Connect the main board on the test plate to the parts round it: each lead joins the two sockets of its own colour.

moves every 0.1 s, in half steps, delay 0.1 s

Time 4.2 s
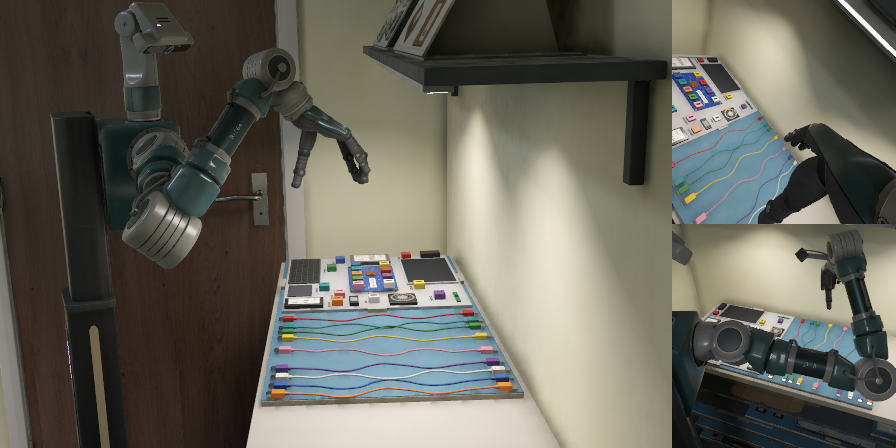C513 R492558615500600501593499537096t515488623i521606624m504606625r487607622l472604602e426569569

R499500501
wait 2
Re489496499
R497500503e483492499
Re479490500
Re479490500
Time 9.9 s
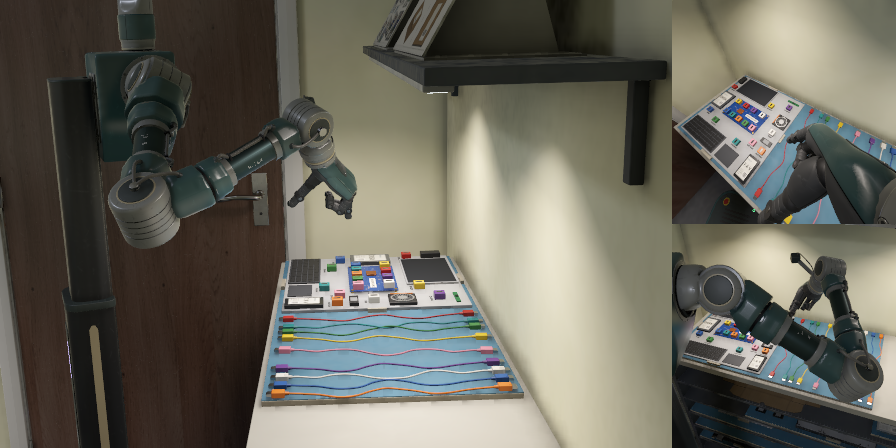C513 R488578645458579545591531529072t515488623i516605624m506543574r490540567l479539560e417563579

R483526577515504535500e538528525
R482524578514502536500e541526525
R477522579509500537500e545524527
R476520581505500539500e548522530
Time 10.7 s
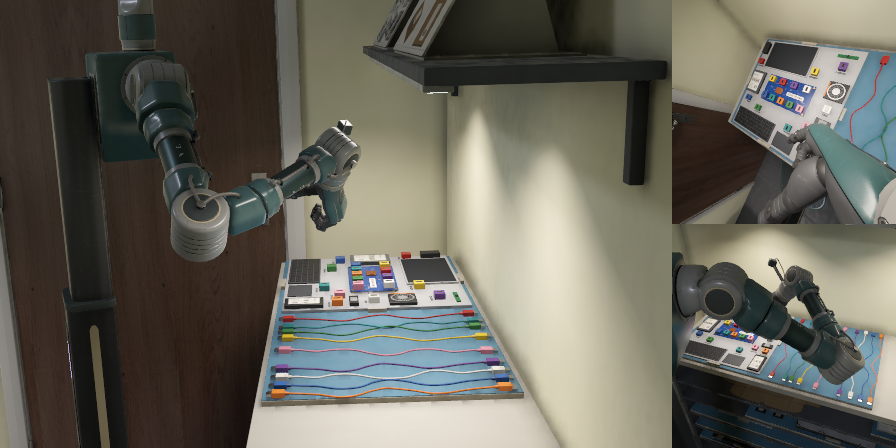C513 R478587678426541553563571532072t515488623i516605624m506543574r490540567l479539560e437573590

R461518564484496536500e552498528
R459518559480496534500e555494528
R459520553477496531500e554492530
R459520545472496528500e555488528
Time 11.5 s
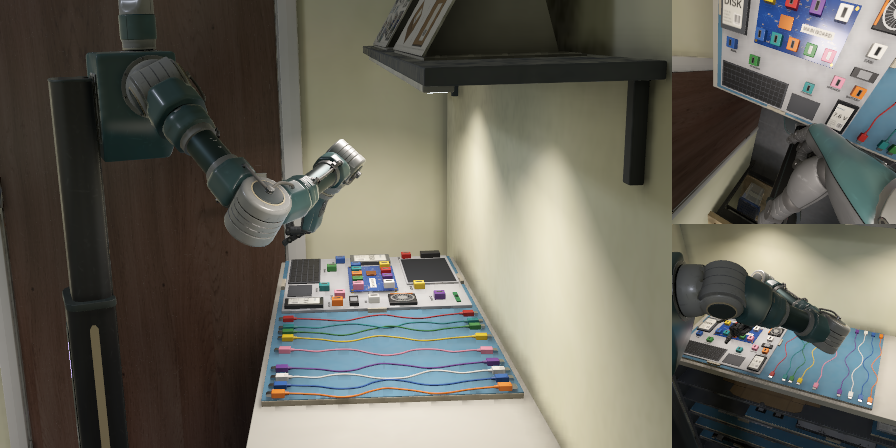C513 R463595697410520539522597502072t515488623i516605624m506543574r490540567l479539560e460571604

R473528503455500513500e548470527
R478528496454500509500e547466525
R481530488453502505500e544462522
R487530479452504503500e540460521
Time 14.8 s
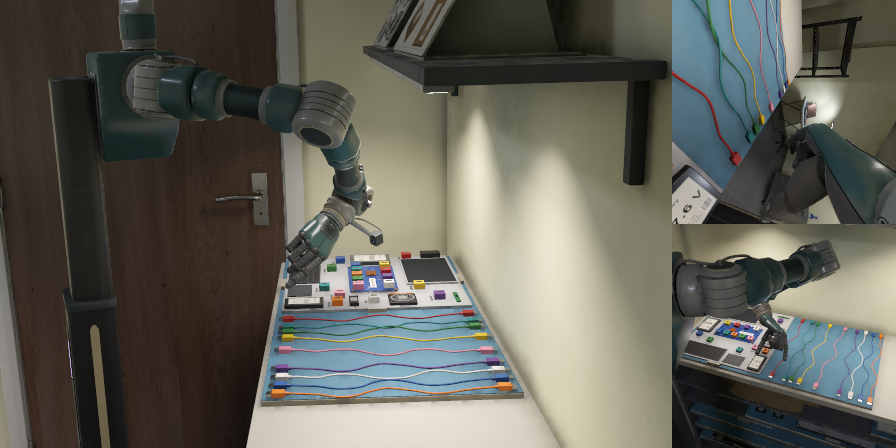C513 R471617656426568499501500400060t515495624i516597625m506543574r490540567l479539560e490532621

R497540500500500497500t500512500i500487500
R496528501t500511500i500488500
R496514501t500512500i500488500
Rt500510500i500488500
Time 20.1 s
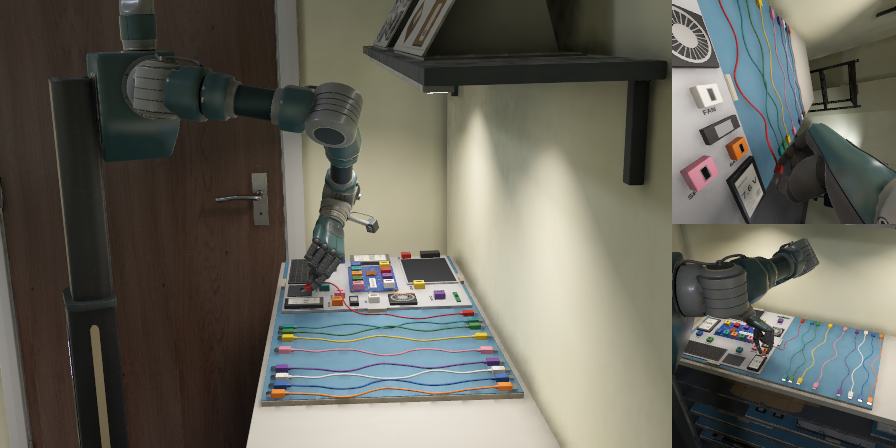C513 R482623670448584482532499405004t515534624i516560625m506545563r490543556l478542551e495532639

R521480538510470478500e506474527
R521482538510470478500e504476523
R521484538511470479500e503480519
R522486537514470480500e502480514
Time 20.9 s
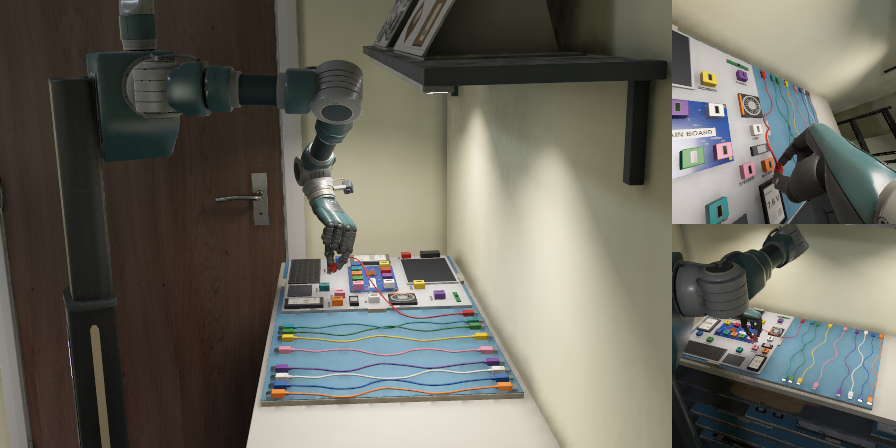C513 R494617685484597482569498428004t515534624i516560625m506545564r490543556l478542551e497523648

R522494534518470484500t501508498i501491498e497518473
R522496534519470485500i501492498e496522463
R524496535519470485500e495522464
R524498535521470487500t502509498i502490497e494522460
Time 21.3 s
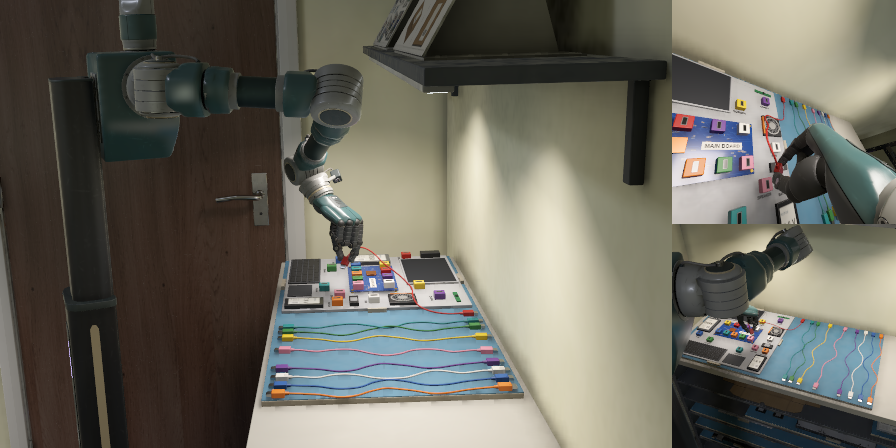C513 R500616693498600493583497444004t515534624i515560626m506545564r490543556l478542551e496525643

R526498535522470488500t501507498i501492497m500500499e493512466
R526500535520468490500t501509498i501490497e495504467
R529498536522468491500t501511497i501489496e493500468
R531500537523470493500t501513496i502487496e493500468
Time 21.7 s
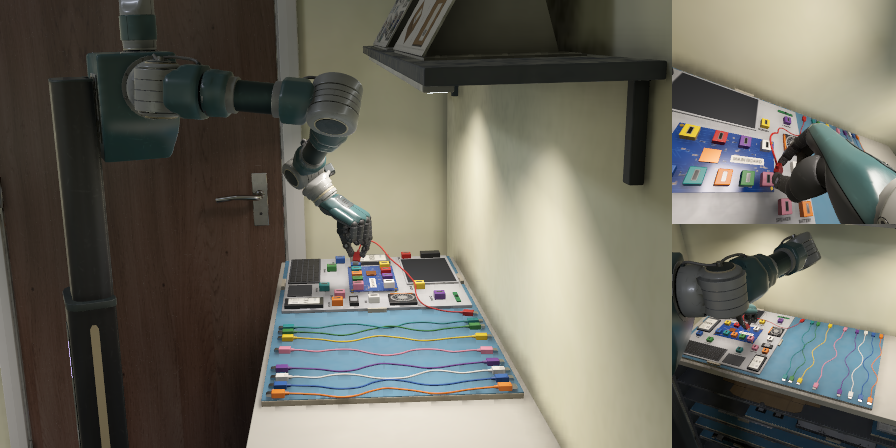C513 R506616701507599508593497463004t515534624i516560626m506545563r490543556l478542551e495528636

R532502539523470493500t501514495i502486495e492506467
R532504541524470494500t502516494i503484494e488522463
R535506542523472496500t502516494i503483494e488524463
R536508540521474497500e491518478
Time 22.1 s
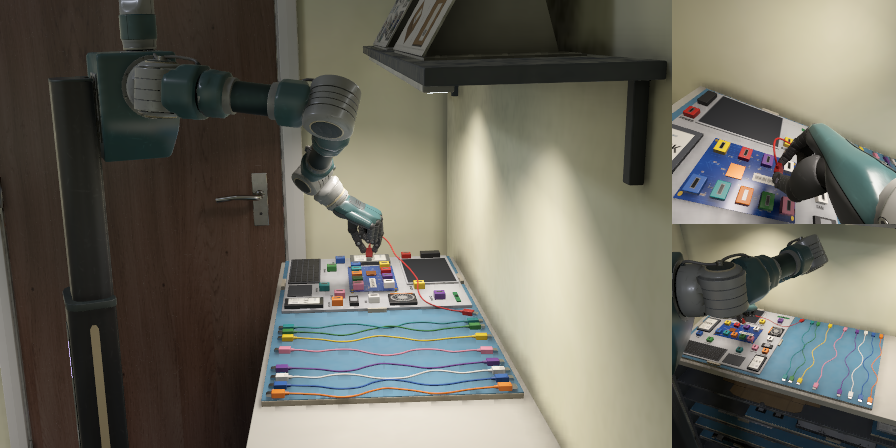C513 R513616710508596526599496484003t515534624i516560626m506545563r490543556l478542551e493530630

R535510542514482498500e500508503
R530512540509490498500
R521516532t501513496i502486495
R512516519t501508498i501491497l500500499
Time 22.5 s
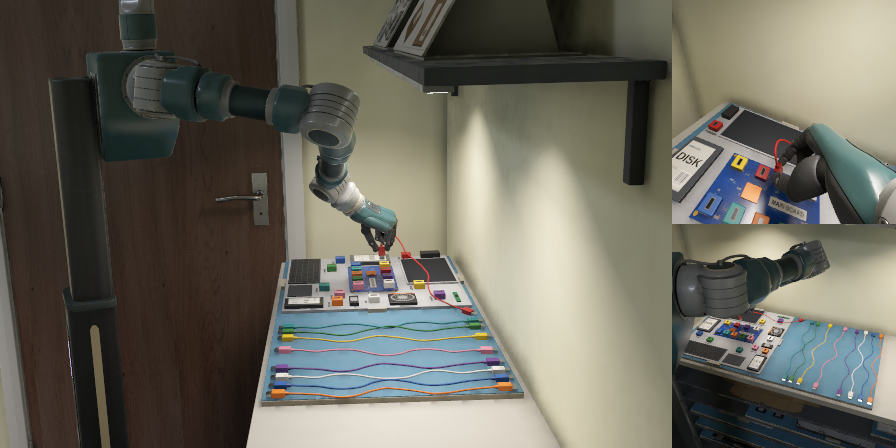C513 R521618718505593537600495498003t515535624i516560626m506545563r490543556l478542551e493533630

R504510507t501506498i501492497
Rt501507498l501500500
Ri501493498m500500501
hold
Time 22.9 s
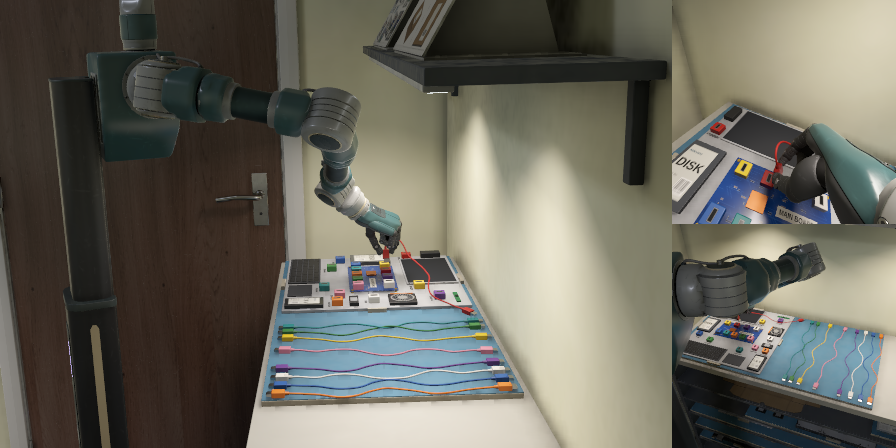C513 R523620721505592538600495498004t516533624i516560625m506545563r490543556l478542551e493535632

R497500503
R497500508
R496502514499498501500
R498506518500496503500
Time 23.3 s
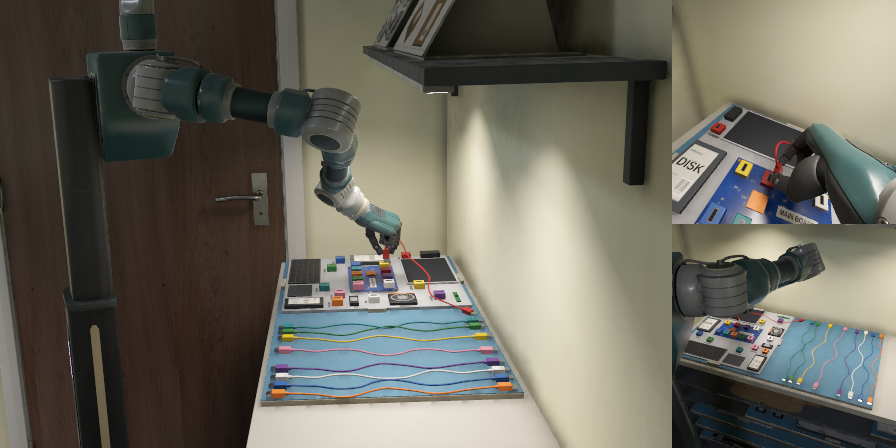C513 R523620721505592538600495498004t516534624i515560626m506545563r490543556l479542551e493535633

R498508518500496503500
R496512514499496501500
R498514510
R497512505499498501500
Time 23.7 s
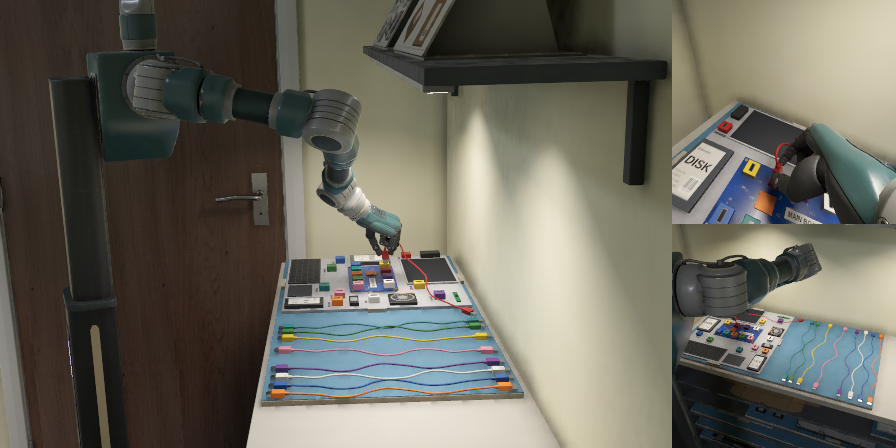C513 R523622724503593538600497500004t516534624i515560626m506545563r490543556l479542551e494536636

R497508503e502496509
R499504501e501498504
R499504501e500502503
hold
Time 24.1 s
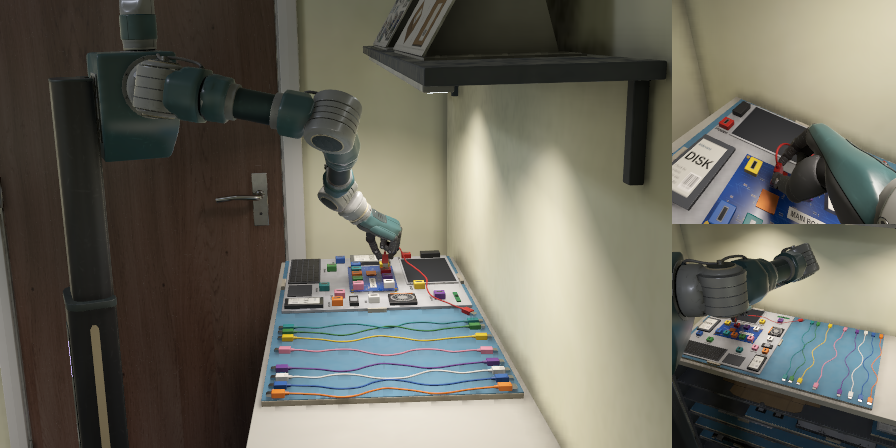C513 R523625725502593537600498501004t516534624i515560626m506545563r490543556l479542551e494536637

R496502501
hold
hold
R497502500490498498500
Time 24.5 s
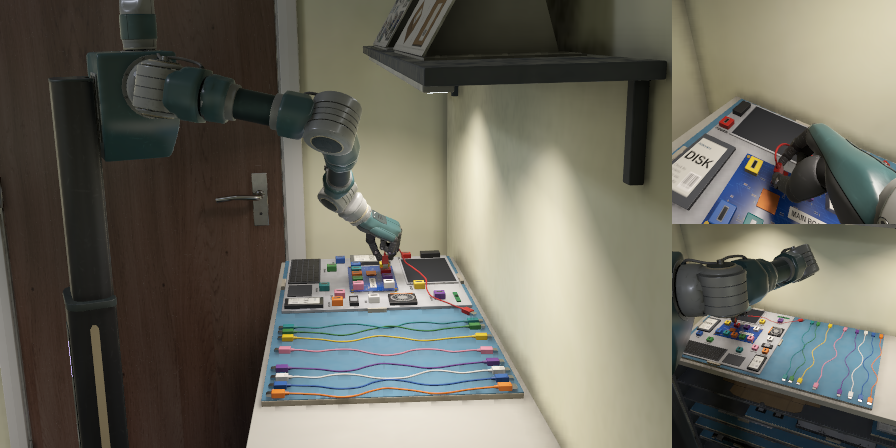C513 R523625725502593537600498501004t516534624i515560626m506545563r490543556l479542551e494537638

R499502499480498499500
R499500499475498499500
R497502497473498500500t499507498i501492498
R499502496473498500500t499508498i502491497e506480537
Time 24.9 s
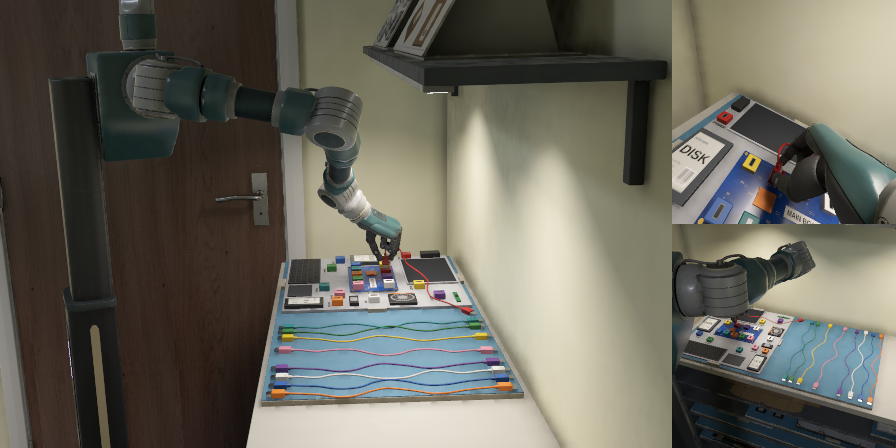C513 R523626724502596527600497503004t516534624i515560626m506545563r490543556l479542551e495534642

R499502496475498499500t500509497i502489496
R497502497483498499500t500511497i502487496
Rt501513496i502486495m500500499
Rt501515495i502485495
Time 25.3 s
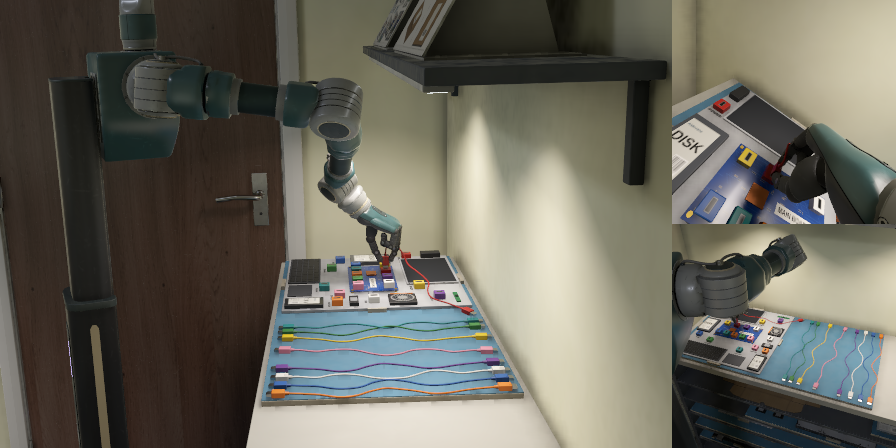C513 R523626723502599511600498505004t516534624i516560625m506545563r490543556l479542551e496531648

Rt501516495i503483494
Rt501520493i503480492
R497502500503500497500t503530486i506470485m500500501
R494504500507500496500t503533485i506468483
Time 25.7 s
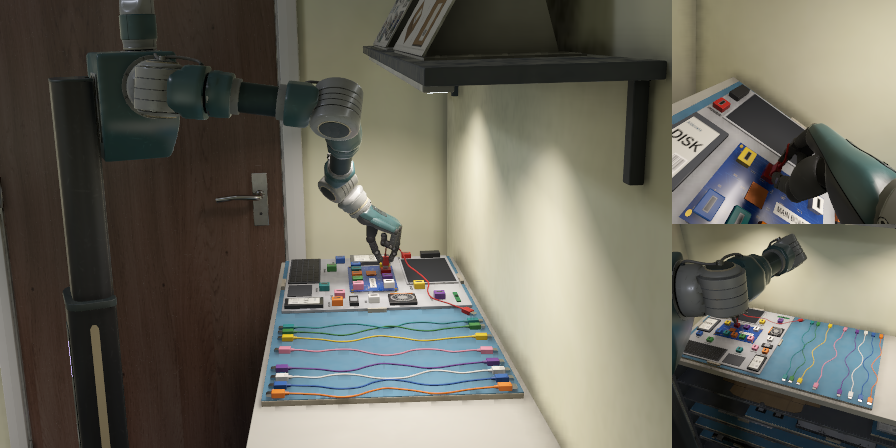C513 R523626723502599510600498505003t516534624i516559625m506545563r490543556l479542551e496531649

R494506500t503533484
R497508500503502497500
R496512501i506467483m500500499
R496514501500500497500
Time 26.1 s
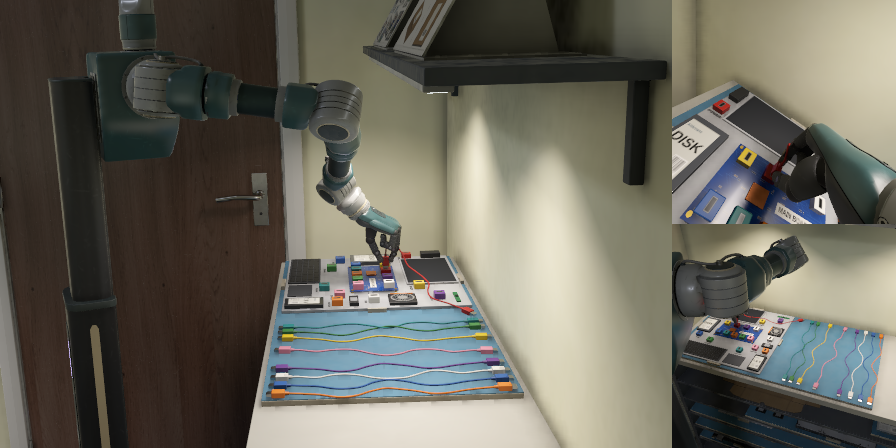C513 R523626723504599514600495505002t516535624i516559625m507545563r490543556l479542551e496532647

R496518498
R496520498500500497500
R495520497500500494500e498512507
R493520498499500493500
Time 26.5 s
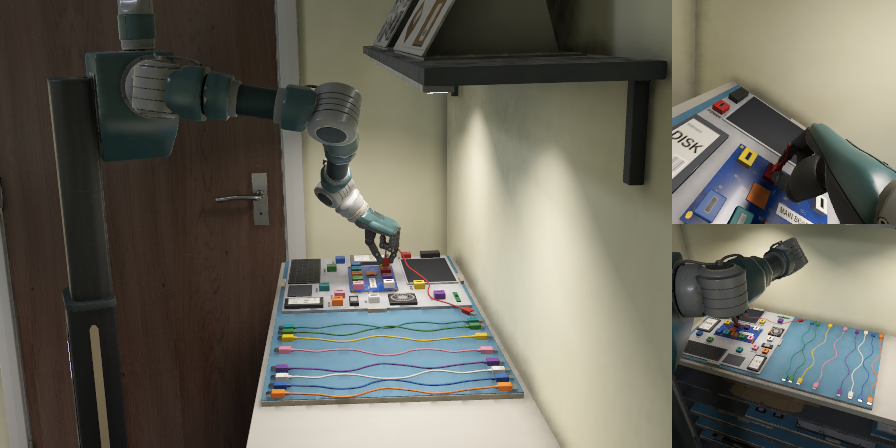C513 R523627723506599514600493504002t516536623i516560625m507545562r490543556l479542551e495534647

R497518500498500504500
R501514501498500515500
R499516501500500506500
R493516504499500490500
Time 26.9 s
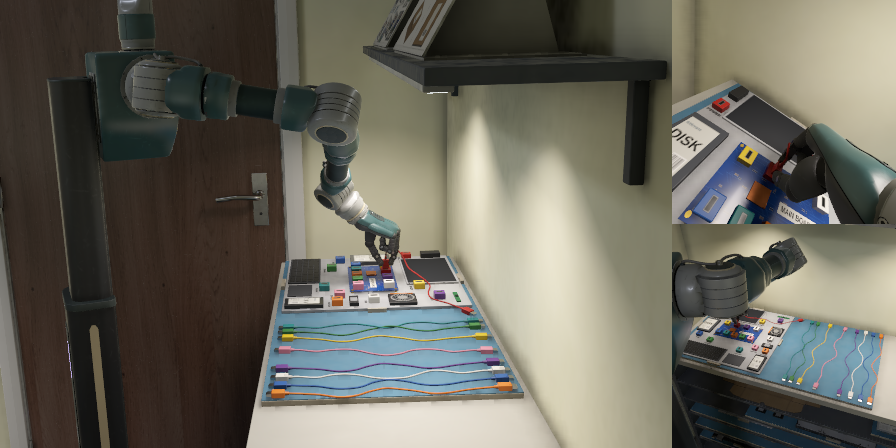C513 R523628723504599514600495504002t516536623i516560625m507545562r490543556l479542551e496533648

R493516501499500493500
R497516500500498503500
R497516500501498507500
R497516500
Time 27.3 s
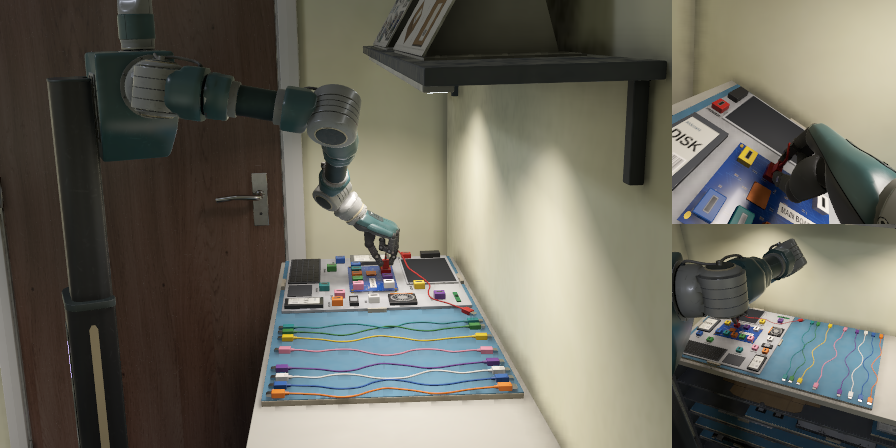C513 R523628723507599514600492504002t516535623i516559625m507545562r490543556l479542551e495534648

hold
R496516501499500501500
hold
R496514501t503529487i506469485
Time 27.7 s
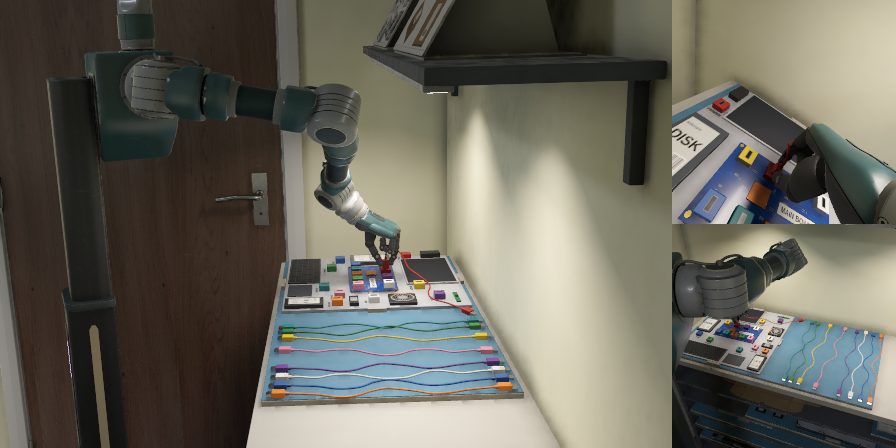C513 R523628723506599514600493505002t516535623i516559625m507545562r490543556l479542551e495534648

R497508500t502522492i504476490r500501499
R499500501t501516495i503482494
R499496501t500512497i502486496e501492499
R496494501t501510498i502489497e501492501
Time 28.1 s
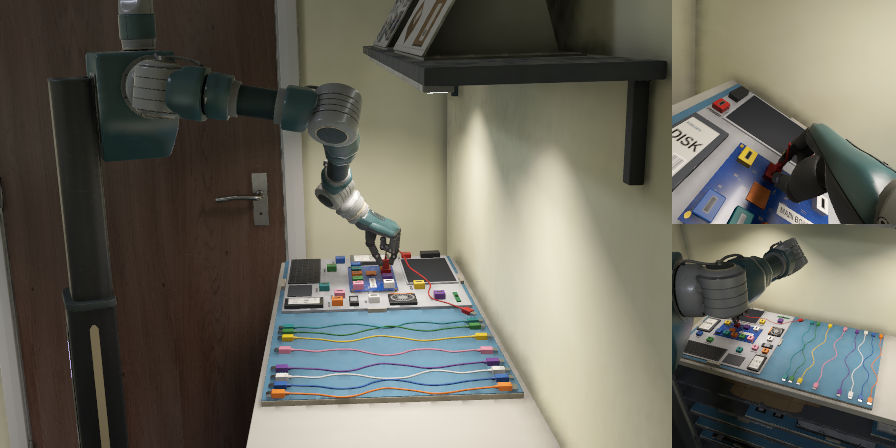C513 R523628723505599514600494505003t515534624i516559626m507545562r490544556l479542551e495534648

R496494501501500499500t500509498i501491497
Rt500507498i501493498m500500501r500499501l500500501
Rt500506498m500499503r500499502l500499502
Ri501493498m500499504r500498503l500499503
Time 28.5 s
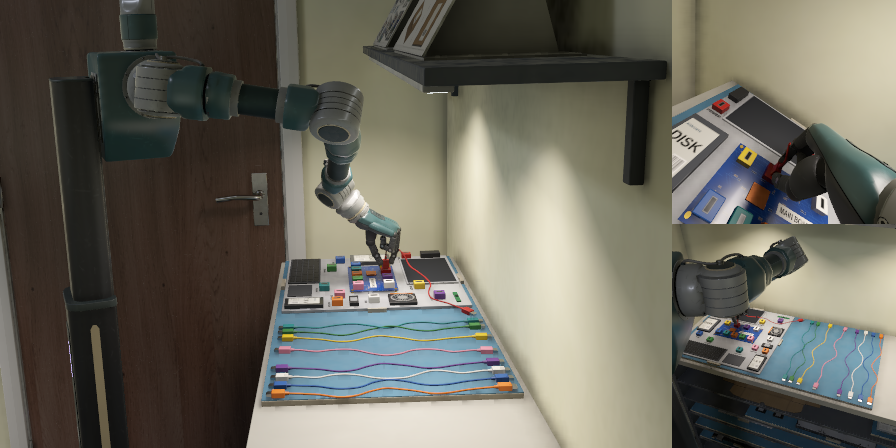C513 R523627723506599514600494505004t515533625i515560626m507545563r490543556l478542551e496533647

Ri501493498m500500502r500499502l500500501
Rt500503499i501496499m500499503r500499502l500500502
Rt500498499i500502499m500498504r500499504
Rt500494500i500506499m500500507l501497504
Rt500494500i499506499l501498504
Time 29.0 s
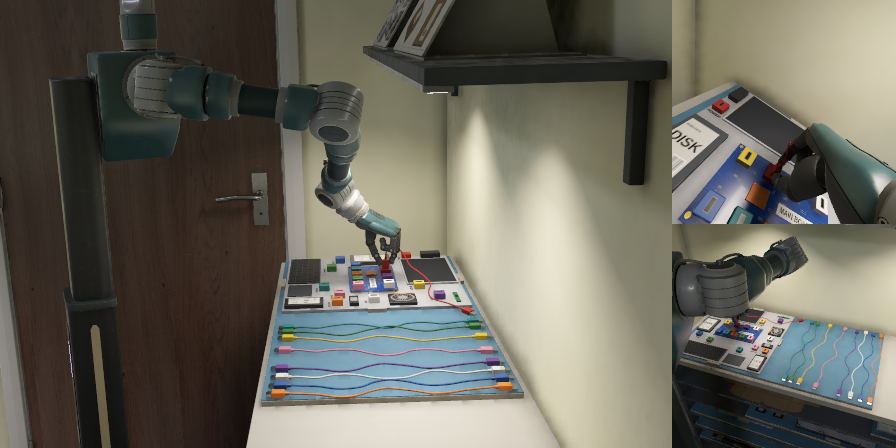C513 R523627723506599514600494505004t515532624i516561626m507543568r490541560l478541554e496533647

Ri499506500r500500502
Ri500502500m499500502r500500502
R499498501r500500502l500500502
R499492501r500500502
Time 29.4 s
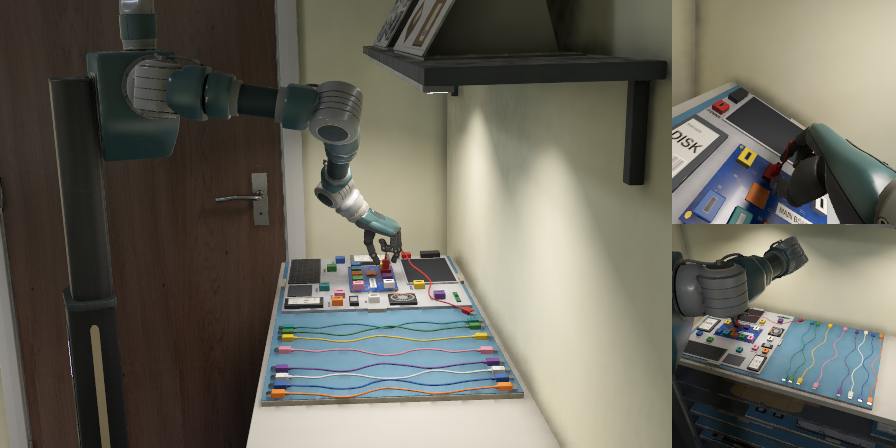C513 R523627723506599514600493505013t515527624i515567625m507544573r490541564l479539558e496533647

R499474501m500500501
R497450500494498500500i499500500
R502420496486492499500e506436497
R506400492479486500500
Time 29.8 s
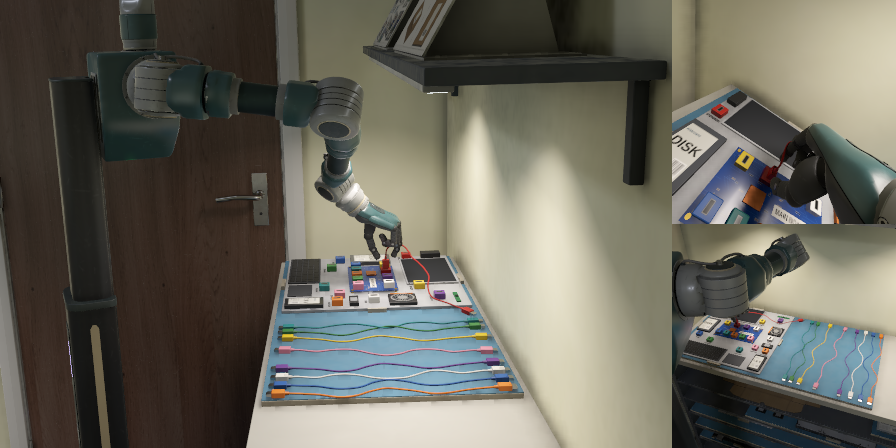C513 R523622723506599513600493505013t515527624i516566625m506543574r490541565l479539560e496530646

R517398477473482500500
R526410460469480498500e495442464
R540442440468478497500
R548478425468478497500e491488449
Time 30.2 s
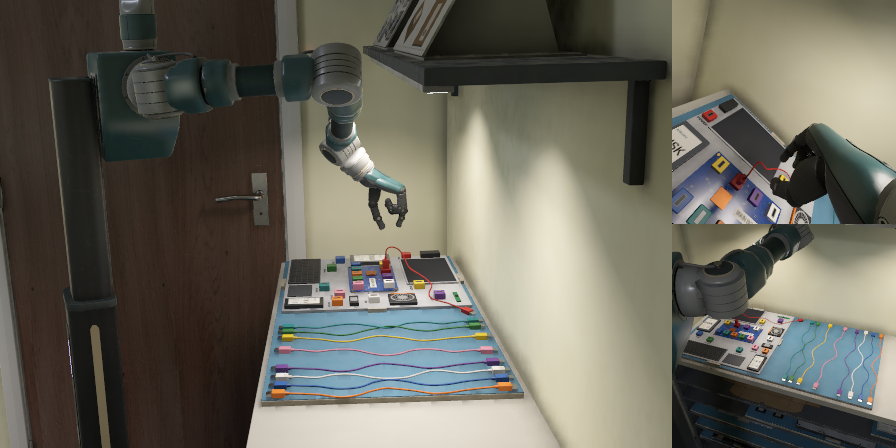C513 R527602717506600496598495518013t515527624i515567625m506543574r490541565l479539560e496514642

R553502418468478494500e492506456
R551514419468478491500e491520451
R548520422468478491500e492526461
R545528422468478491500e491532460
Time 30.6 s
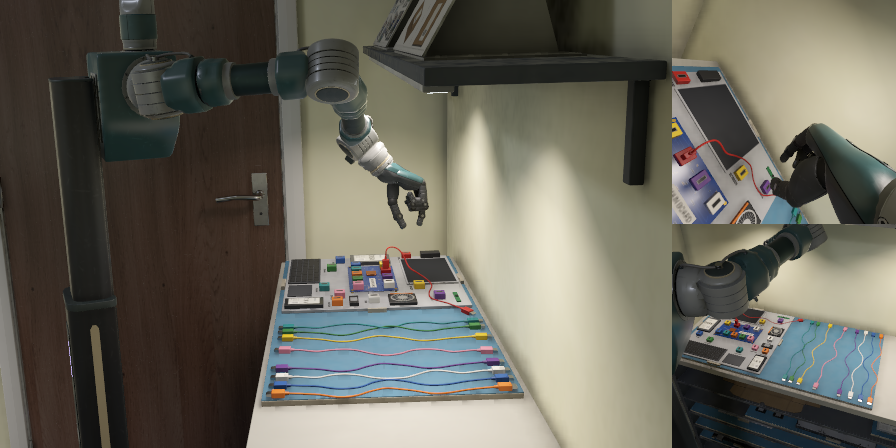C513 R538600700512596475594497535013t515527624i515567625m506543574r490541565l479539560e494513632

R545536422468478488500e492538464
R545544422471478486500
R544556423473478484500e490548474
R542562427473480484500e489554475
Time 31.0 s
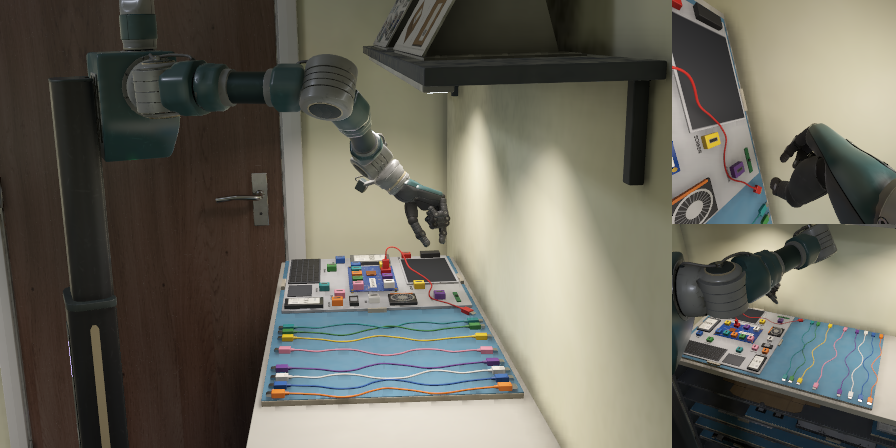C513 R548607683525587457587500550013t515527624i515567625m506543574r490541565l479539560e492520624

R539566433477482486500e488562481
R534562442482484489500e488552484
R527556452488490492500e492540494
R519546461e496530501
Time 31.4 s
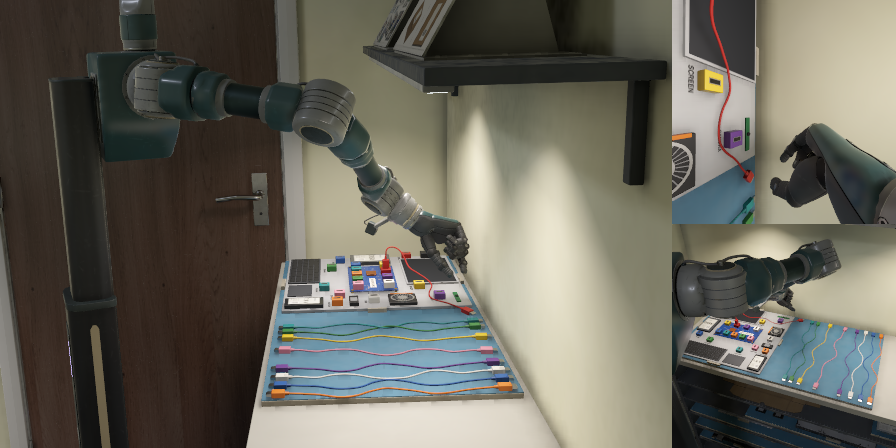C513 R558621668539576448580501561013t515527624i515567625m506543574r490541565l479539560e490531620

R513536475e498522507
R507524483
R502512493
hold
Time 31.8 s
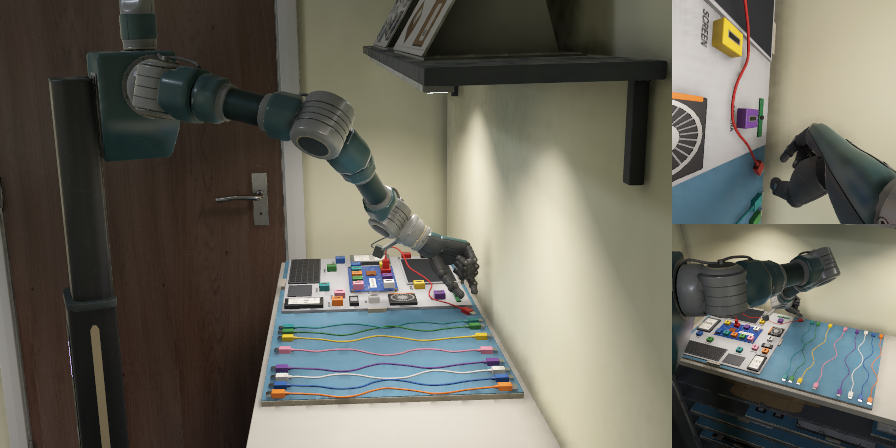C513 R562629661541574446579502562013t515527624i515567625m506543574r490541565l479539560e489536621

hold
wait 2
R493510504503498500500
R490522507506498500500
R490528504507500499500
